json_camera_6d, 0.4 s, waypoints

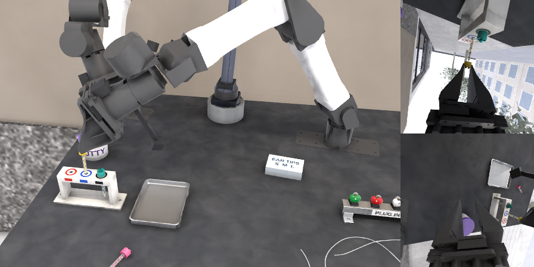R -148 -61 990, 36 92 15, 16 10 -98, 30. L -223 25 828, -86 49 14, 17 53 -83, 14. Camera 599, 0 -84 -54
{"right": {"position": [-0.148, -0.061, 0.990], "rotation": [0.919, -0.378, 0.112, 0.160, 0.098, -0.982], "gripper": 0.030}, "left": {"position": [-0.223, 0.025, 0.828], "rotation": [0.480, 0.696, 0.535, 0.167, 0.526, -0.834], "gripper": 0.014}}

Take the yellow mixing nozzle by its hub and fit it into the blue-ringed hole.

{"right": {"position": [-0.148, -0.062, 0.990], "rotation": [0.919, -0.378, 0.112, 0.160, 0.098, -0.982], "gripper": 0.030}, "left": {"position": [-0.222, 0.030, 0.831], "rotation": [0.480, 0.696, 0.535, 0.167, 0.526, -0.834], "gripper": 0.004}}
